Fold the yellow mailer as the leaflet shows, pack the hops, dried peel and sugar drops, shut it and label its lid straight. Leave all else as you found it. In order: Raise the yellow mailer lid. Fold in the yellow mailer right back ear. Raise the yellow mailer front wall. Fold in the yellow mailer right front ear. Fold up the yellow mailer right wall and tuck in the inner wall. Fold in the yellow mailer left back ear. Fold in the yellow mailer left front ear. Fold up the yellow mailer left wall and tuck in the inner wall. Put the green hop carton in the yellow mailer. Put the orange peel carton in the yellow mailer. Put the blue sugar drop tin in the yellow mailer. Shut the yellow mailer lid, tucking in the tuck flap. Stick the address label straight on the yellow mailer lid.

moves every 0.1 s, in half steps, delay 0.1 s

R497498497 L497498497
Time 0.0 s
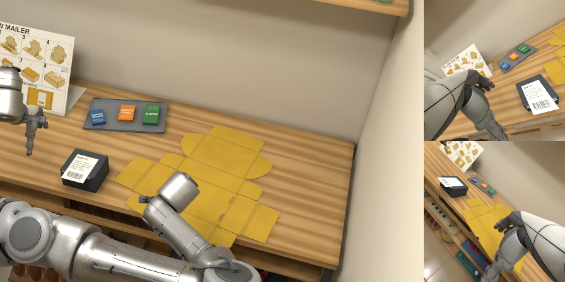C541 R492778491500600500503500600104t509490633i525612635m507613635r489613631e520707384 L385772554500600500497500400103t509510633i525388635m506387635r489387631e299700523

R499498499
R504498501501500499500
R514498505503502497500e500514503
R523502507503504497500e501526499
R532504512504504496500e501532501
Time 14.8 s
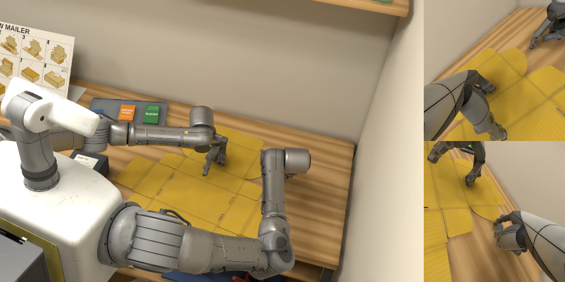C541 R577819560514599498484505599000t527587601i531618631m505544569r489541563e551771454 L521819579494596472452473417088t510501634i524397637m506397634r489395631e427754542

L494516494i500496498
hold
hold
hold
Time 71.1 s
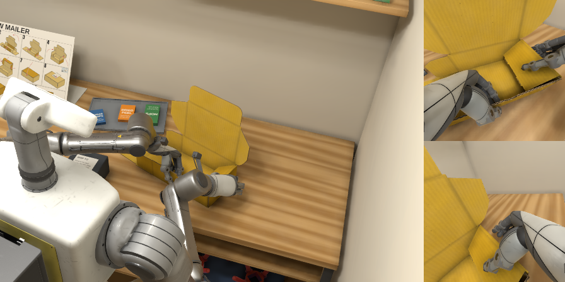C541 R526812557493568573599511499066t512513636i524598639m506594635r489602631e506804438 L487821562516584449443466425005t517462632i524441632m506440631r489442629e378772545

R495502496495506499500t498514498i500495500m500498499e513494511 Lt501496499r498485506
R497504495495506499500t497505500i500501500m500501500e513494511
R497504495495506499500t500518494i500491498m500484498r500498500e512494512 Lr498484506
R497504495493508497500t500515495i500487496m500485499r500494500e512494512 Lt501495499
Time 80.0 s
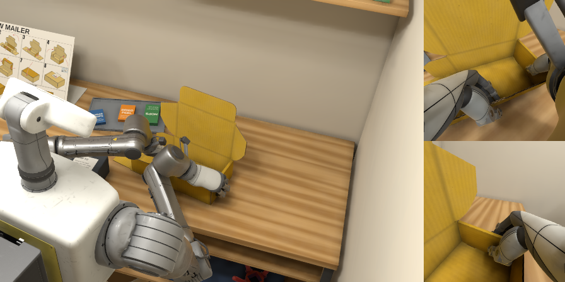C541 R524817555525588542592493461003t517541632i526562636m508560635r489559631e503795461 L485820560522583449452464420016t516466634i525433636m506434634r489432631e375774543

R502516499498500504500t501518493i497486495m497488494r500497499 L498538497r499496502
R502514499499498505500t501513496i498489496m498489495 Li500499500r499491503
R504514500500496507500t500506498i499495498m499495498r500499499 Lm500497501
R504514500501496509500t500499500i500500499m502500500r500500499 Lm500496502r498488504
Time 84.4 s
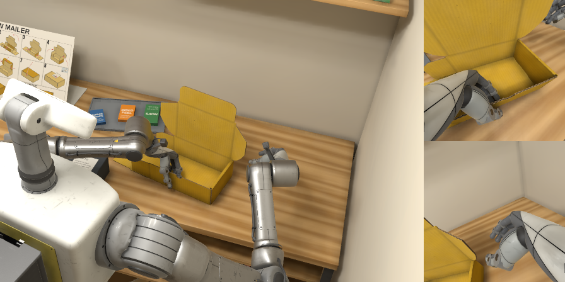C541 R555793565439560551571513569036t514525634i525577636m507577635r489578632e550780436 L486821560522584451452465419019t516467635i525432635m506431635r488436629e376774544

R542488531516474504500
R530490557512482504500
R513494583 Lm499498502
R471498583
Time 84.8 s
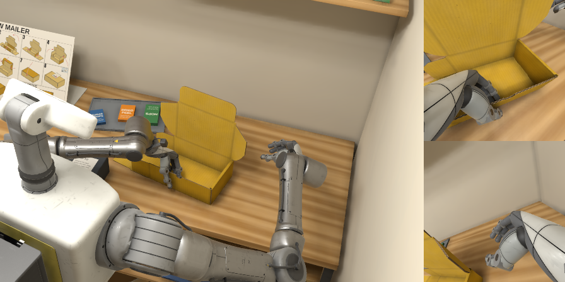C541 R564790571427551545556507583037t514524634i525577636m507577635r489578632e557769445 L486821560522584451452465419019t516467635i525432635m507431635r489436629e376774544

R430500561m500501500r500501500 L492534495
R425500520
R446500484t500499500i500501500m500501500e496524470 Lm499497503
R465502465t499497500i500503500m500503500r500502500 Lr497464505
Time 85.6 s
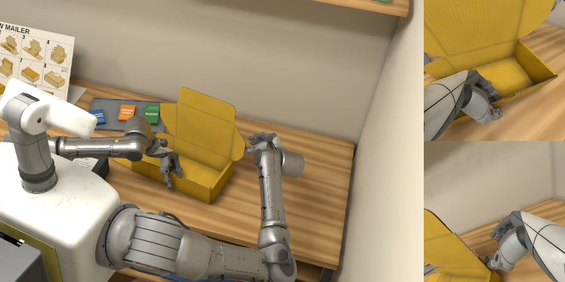C541 R547790576427552545556507583041t514522634i525580636m507580635r489580632e552774446 L486821560522584451452465419018t516467635i525432635m506433636r489436629e376774543

R449500493i499500500m500500499r500500499 Lr498464505
R447500504i500499500m500499500r500499500
R449500512t500499501i500498500 Lm500495502
R455502518t500500501r500497500
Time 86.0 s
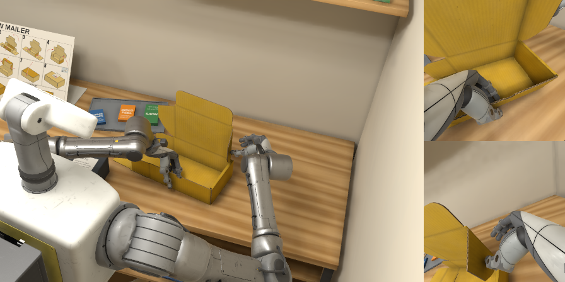C541 R538790573427552545556507583044t514521634i525582636m507582635r489582631e549779443 L486821561522584451452465419018t516467635i525432635m507433636r489436629e376774543

R464502522500500500500t501509499i499495499m500498499r500495500
R472504524t502519496i499489498m500495499 Lm499495502
R480504524t502526493i499486497m500492498r500495500 Lr497465505
R483502522t502524493i499487497m500492498
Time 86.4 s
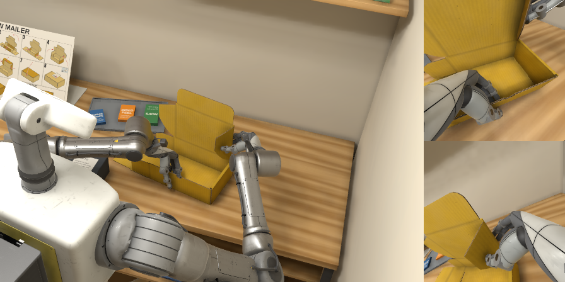C541 R530790577427551545556507583034t515528633i524576635m507580635r489578631e545781446 L486821560522584451452465419018t516467635i525432635m507432636r489436629e376774543

R486500520t500517495i499489497r500497500
R490500518t499513496i499487497m500494499r500497500 Lr497463506
R490500515t499511497i499487497m500494500r500494500
R491500512t498511496i499488497m500494499r500494500
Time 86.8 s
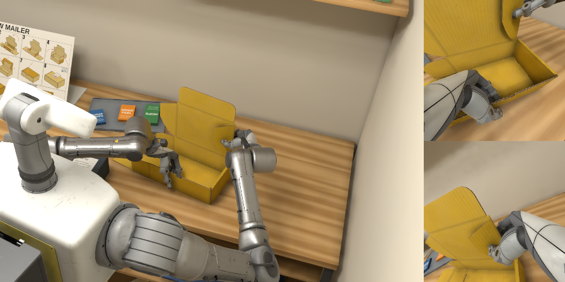C541 R528790580427552545556507583007t518545629i523566633m507571633r489574631e543781450 L486821560522584451452465419018t516467635i525432635m506433635r489436628e376774543

R491500512t498512495i499488496m500494499r500494500 Lm499495502r497465505
R493502511t498514494i499487496m500494499r500495500
R492502510t498514494r500495498 Lr497465505
R491502508t498515494i499487496m499495499r500495498
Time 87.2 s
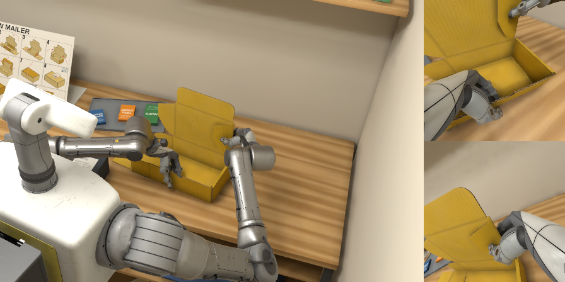C541 R527790582427551545556507583002t518546630i523563633m507566633r489568632e542781452 L486821561522584451452465419019t516467635i525432635m506431635r489435629e376774544

R491502508t498516493i499486495m499494498r500495498 Lm500496502
R490502506t498517493r500496499
R489502502t498517493m500494498 Lm500497502
Rt498518493
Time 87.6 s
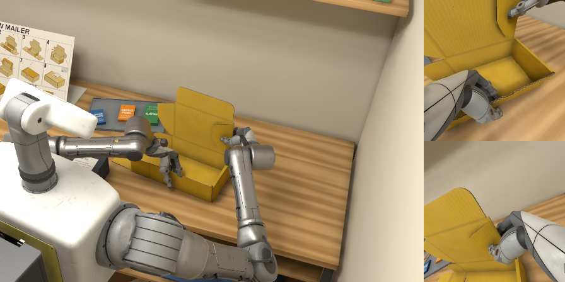C541 R527790583427551545556507583002t518545630i524562633m506565633r489567631e542780452 L486821561522584451452466419019t516467635i525432635m506431635r489435629e376774544

Rt497518493m500493498r500495498
Rt497518493
Rt497518492i499486495 Lm500498502
Rt496518492m500492497
Rt496518492
Rt496518492 Lr497466505
Rt496517493i498487495
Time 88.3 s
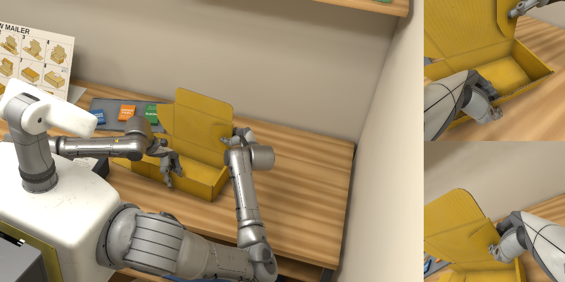C541 R527790582427551545556507583002t518545631i525562634m507565634r489568631e542781452 L486821561522585451452466419018t516467635i525432635m507432636r489435629e376774544

R493502500t495515494i498488496m499493497
R497502495t495513495i498490496m499494497r500496499 Lm500498501
R504502491t498506498i499496499m500498499r500498499 Lr497467505
R511502487t500501500i500501500m501500500r500499500
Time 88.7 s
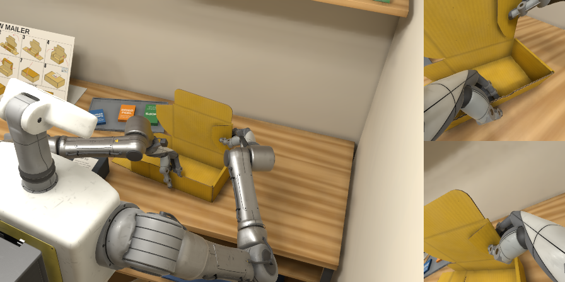C541 R527790582427551545556507583002t518544632i525561634m507565634r489568632e542781451 L486821561522584451452466419018t516467635i525432635m507432636r489435629e376774544

R518502484t500501499r500500499 Lm499498501
R526502482m500499500r500499500
R527502483m499499500r500499499 Lr497468506
R526502484t500502499i500500499m499499499r500499499 Lm499498501
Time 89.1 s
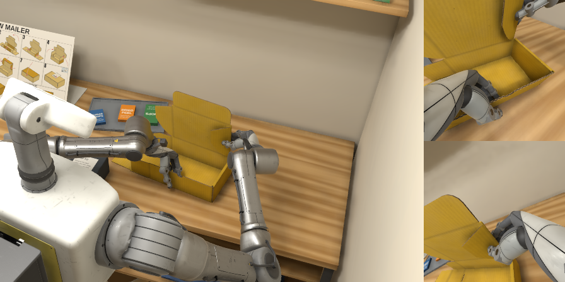C541 R530790578427551545555507583007t517542632i525564635m508567635r489569632e544781448 L486821561522584451452466419018t516467635i525432635m506432635r489434628e376774544

R525500487t500499499i500503499m500502498r500504500 Lr496469506
R523500488t499497500i500501499m500500498r500501500 Lm500498501
R523500491t499493501i500504500m500504500r500504500
R522502494t499492502i500504501r500501500
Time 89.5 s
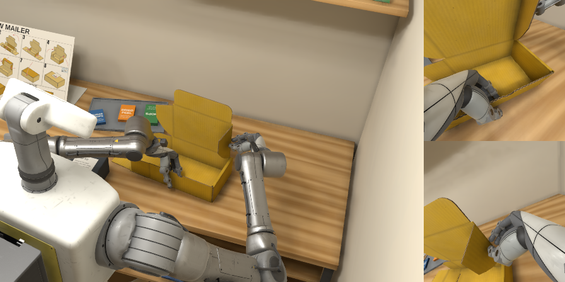C541 R535790575427551545556507583010t517541631i525566634m507568634r489571631e547779445 L486821561522585451452466419018t516467635i525432635m506432635r489434629e376774544

R532502499t498489502i500508501m500507501r500505500
R548500502t499493502i500504501m500504501r500502500
R559498497t499492501i500506501m500506501r500505500 Lr496470506
R563500488t499496501i500502501m499502501r500501500 Lm500498501
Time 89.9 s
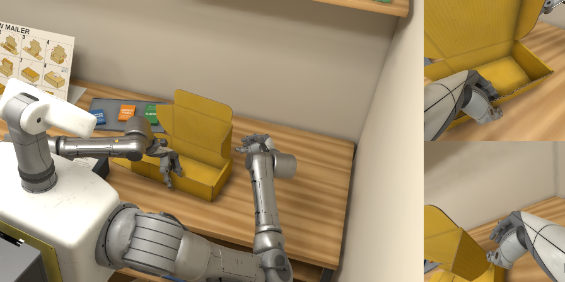C541 R543790575427551545556507583027t515530634i525573635m507574635r489575631e550777445 L486821561522585451452466419018t516467635i525432635m506432635r489435628e376774544

R565502477t499494500i499505500m499505500r500504500
R563500469t499493500i499507500m500507500r500506500
R544500476t499494500i500506500m500505500 Lr496470506
Ri500503500
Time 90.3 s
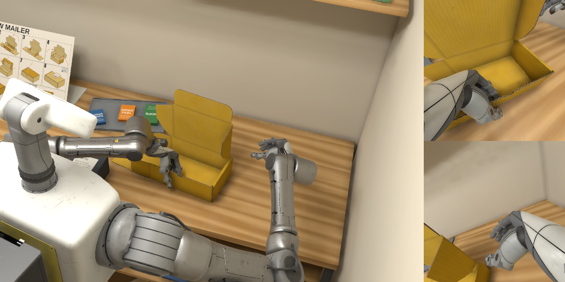C541 R557790569427551545556507583041t514523634i525580635m506581635r489580631e556772441 L486821561521585451452466419018t516467635i525432635m506432635r489435628e376774544

Lr496471506
Rt500499500 Lm501498501
hold
hold
hold
